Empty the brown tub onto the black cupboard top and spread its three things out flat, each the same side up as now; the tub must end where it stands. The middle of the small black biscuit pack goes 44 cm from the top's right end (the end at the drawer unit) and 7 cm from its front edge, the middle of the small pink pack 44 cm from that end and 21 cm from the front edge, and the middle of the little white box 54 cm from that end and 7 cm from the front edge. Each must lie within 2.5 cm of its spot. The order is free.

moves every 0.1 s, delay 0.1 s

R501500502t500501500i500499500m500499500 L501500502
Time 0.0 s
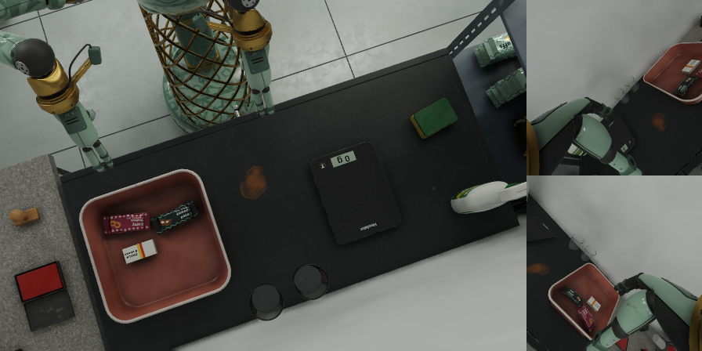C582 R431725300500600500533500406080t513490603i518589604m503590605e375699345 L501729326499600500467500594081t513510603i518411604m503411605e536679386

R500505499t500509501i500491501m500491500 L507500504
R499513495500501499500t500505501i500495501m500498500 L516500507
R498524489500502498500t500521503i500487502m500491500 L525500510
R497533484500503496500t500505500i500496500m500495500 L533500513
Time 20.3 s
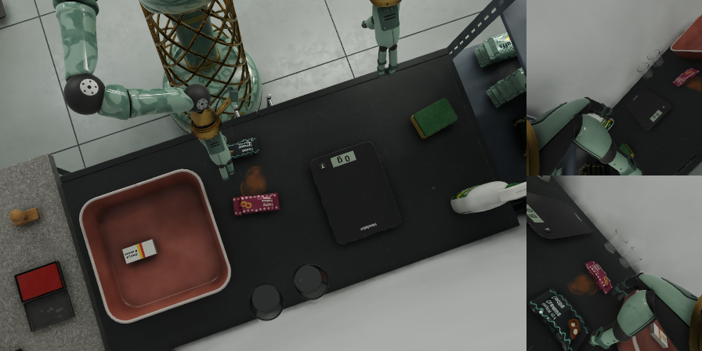C582 R481787300499600497533498405062t513501605i518576606m504576605e423718319 L558729346499600500466500594081t513510603i518411604m503411605e560710417

R464495464497500502500e473498501
R464498464497500502500
R464500465497500501500
R464500465496500501500
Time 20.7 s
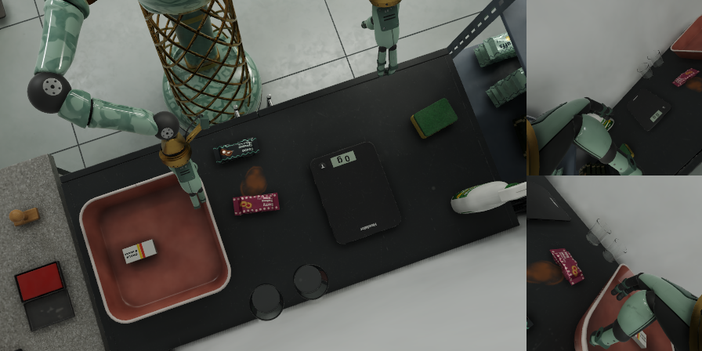C582 R465784283497600494533495406062t513501605i518576606m504576605e409716320 L557729345500600500466500594081t513510603i518411604m503411605e560710417

R464500465496500501500
R464500464497500501500
R464500464497500501500e494507501
R464501465497500501500e498508500
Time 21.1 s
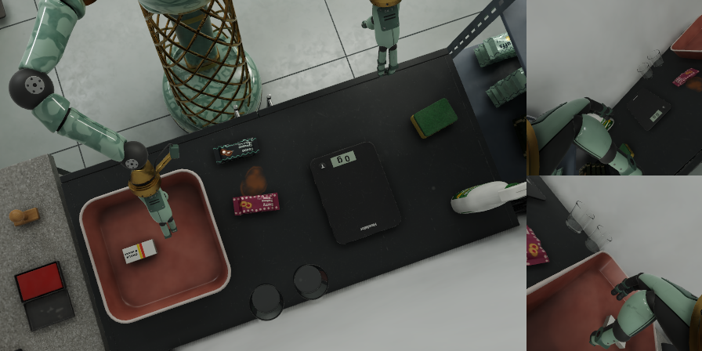C582 R450784267496599489533491406062t513501605i518576606m504576605e402716321 L558729345499600500466500594081t513510603i518411604m503411605e560710417

R465503467498500501500e505510497
R469505470498500501500e508514497
R479510480498500501500
R489514491498500501500
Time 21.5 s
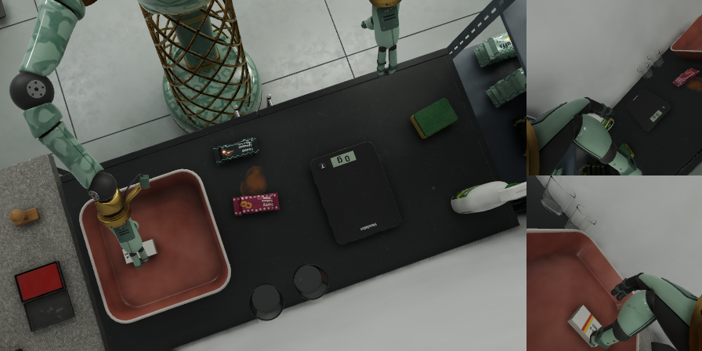C582 R435785251495599487533489406062t513501605i518576606m504576605e402720321 L557729345500600500466500594081t513510603i518411604m503411605e560710417

R496509498
hold
hold
R499500504
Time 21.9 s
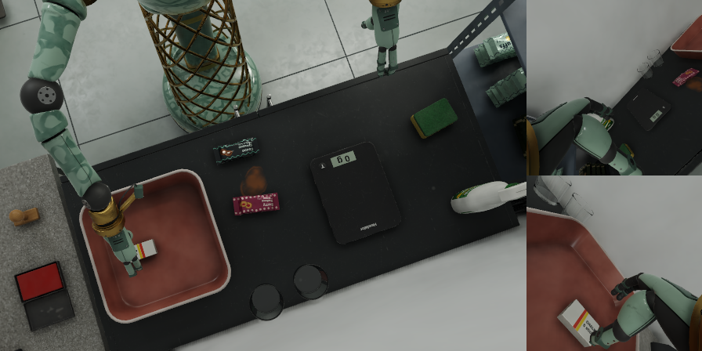C582 R432789248494599485534488407062t513501605i518576606m504576605e404724320 L557729345500600500466500594081t513510603i518411604m503411605e560710417

hold
R499502503
R500514502
R500526502
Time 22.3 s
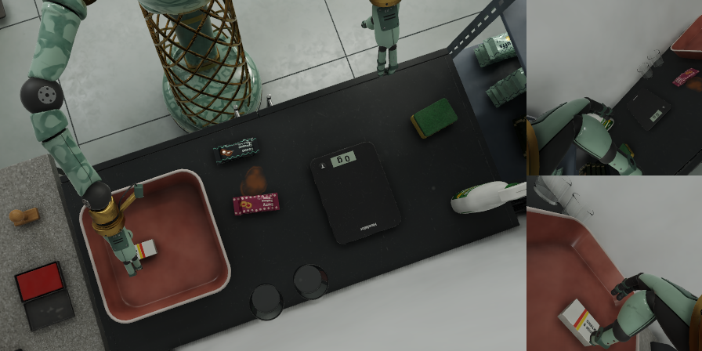C582 R432790248494599485534488407062t513501605i518576606m504576605e404725320 L557729345500600500466500594081t513510603i518411604m503411605e560710417

R500531503499501501500
R500529503
R499522503500500500500
R499515504
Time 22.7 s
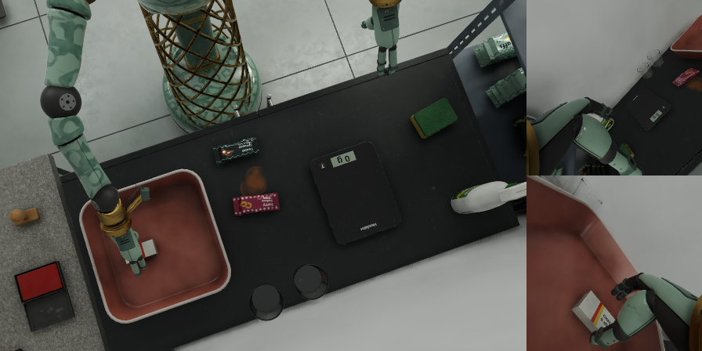C582 R432802247493599485533488406062t513501605i518576606m504576605e410734321 L557729345500600500466500594081t513510603i518411604m503411605e560710417

R499507504
R499501504
hold
Rt500501499
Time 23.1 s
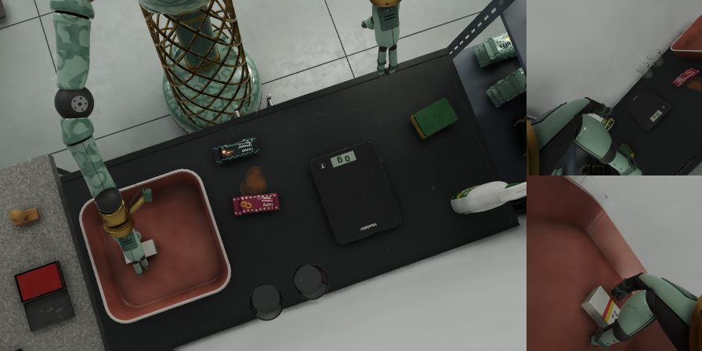C582 R432807247493599485533488406062t513501605i518576606m504576605e413740322 L558729346500600500466500594081t513510603i518411604m503411605e560710417

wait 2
Rt500507500i500494499m500491500
Rt500514500i500490499m500488500
Ri500489499m500488500
Rt500502500i500499500m499500500
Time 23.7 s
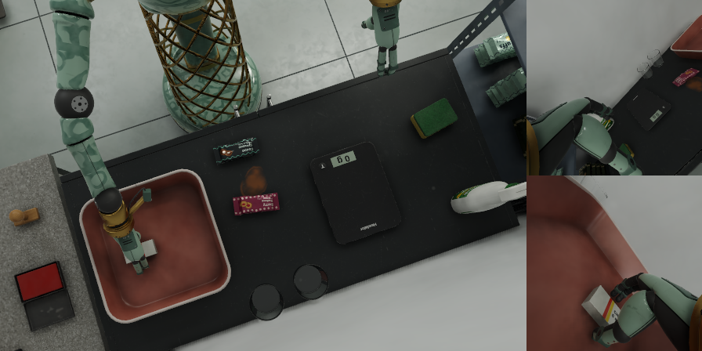C582 R432807247493599485533488406049t513508604i518570605m504569605e413740322 L558729345500600500466500594081t513510603i518411604m503411605e560710417

Rt500504500i500497500m500499500
Ri500495500m500496500
Ri500495500m500495500
Rt500499500i500500501m500501500
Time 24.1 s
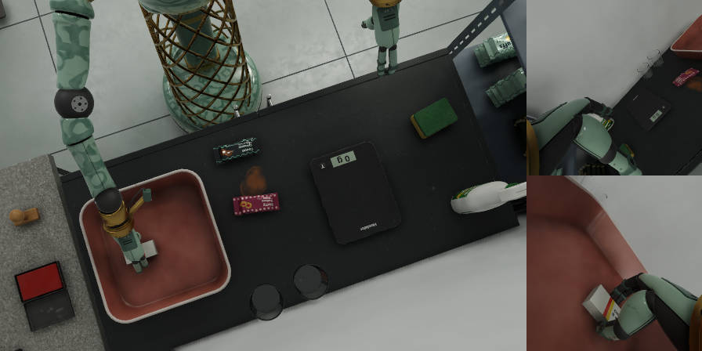C582 R432807247493599485533488406037t513515604i518564605m503565605e413740322 L558729345500600500466500594081t513510603i518411604m503411605e560710417

Rt500504500i500499500m500501500
Rt501508499i500496499m500498499
R500494504t501508499i500495499
R500486504t500507499i500495500m500496500
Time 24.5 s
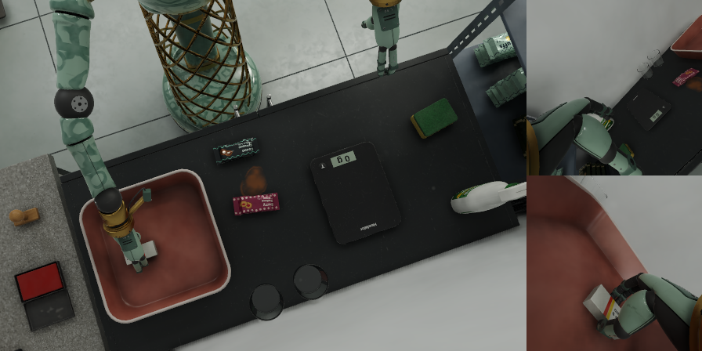C582 R432807247493599485533488406034t513517604i518563605m503564605e413740322 L558729345500600500466500594081t513510603i518411604m503411605e560710417

R501475506t500507499
R502466508i499495499
R507462512t500508499i499495499
R513462517500499500500
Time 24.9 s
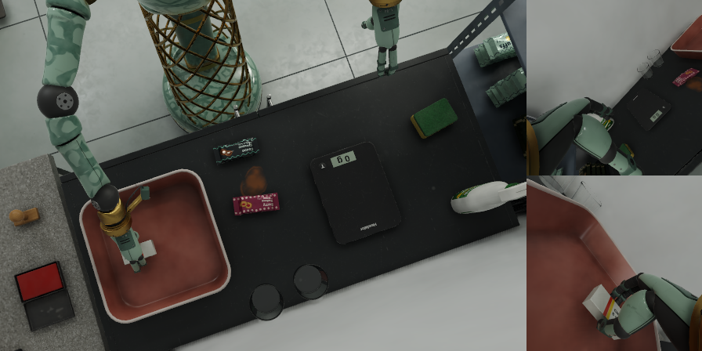C582 R433797248493599485533488406032t513517604i518562606m503563605e407729320 L557729345500600500466500594081t513510603i518411604m503411605e560710417

R517468519
R519477519
R514487515
R506495508
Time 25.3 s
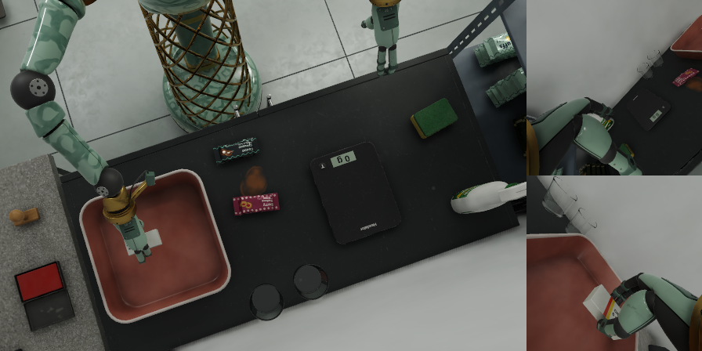C582 R440783254493599484534488407032t512517604i517562605m503562606e403716321 L557729346500600500466500594081t513510603i518411604m503411605e560710417

hold
R499500502
hold
R506501508
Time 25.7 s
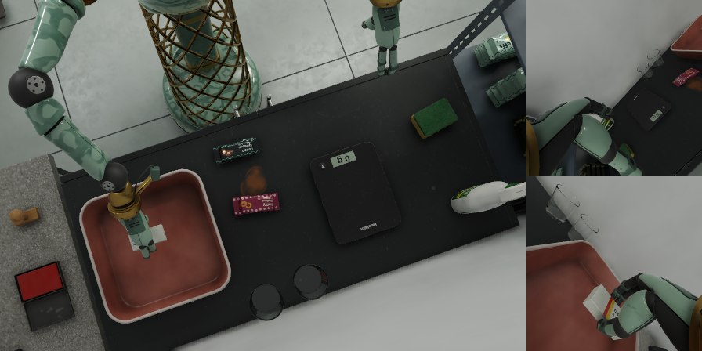C582 R442781256493599485534488407032t512517604i517562605m503562606e403715321 L558729345499600500466500594081t513510603i518411604m503411605e560710417

R519501519
R530501528500499500500e508502498
R536501534500498500500
R539502536
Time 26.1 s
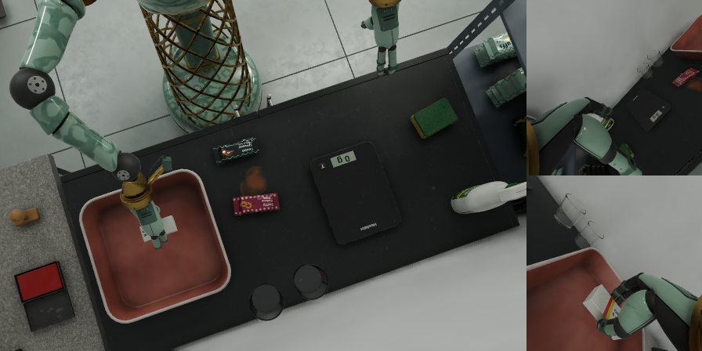C582 R450782263493599485535488407032t512517604i517562605m503562606e404715321 L557729345500600500466500594081t513510603i518411604m503411605e560710417

R539502535500499499500
R539502535500498499500
R539502536501498500500
R538501535e533504500
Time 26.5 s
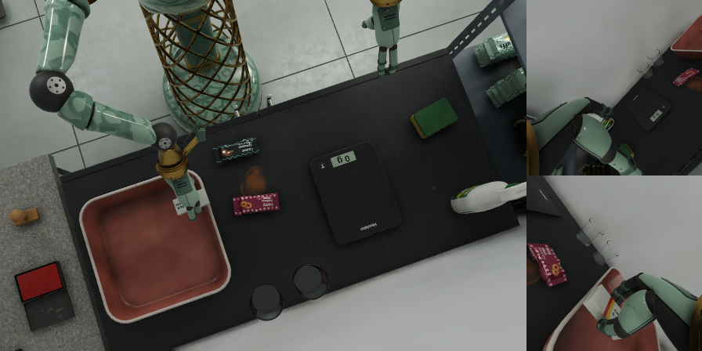C582 R468782278494598484537487408032t512517604i517562605m503562606e414714319 L558729345499600500466500594081t513510603i518411604m503411605e560710417

R538501535500498500500e534506502
R538501535e535507504
R538501535500498499500
R538503535
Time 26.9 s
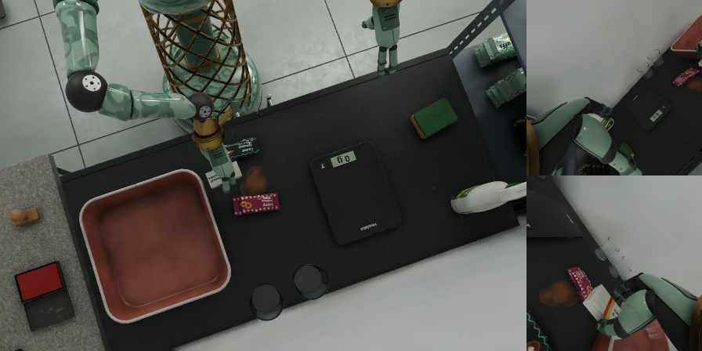C582 R486783293494598484539487409032t512517604i517562605m503562606e429716320 L558729345500600500466500594081t513510603i518411604m503411605e560710417

R538505534501498500500
R537510533501498500500
R535517532
R530525528500499499500
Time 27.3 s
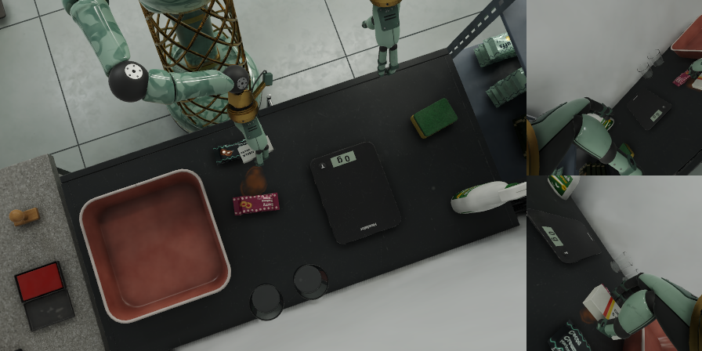C582 R503786309494599484541488410032t512517604i517562605m503562606e446720327 L558729346500600500466500594081t513510603i518411604m503411605e560710417

R522532521500498499500e522535521
R514534514e511541518
R505532507e506536516
R500526503e504526514
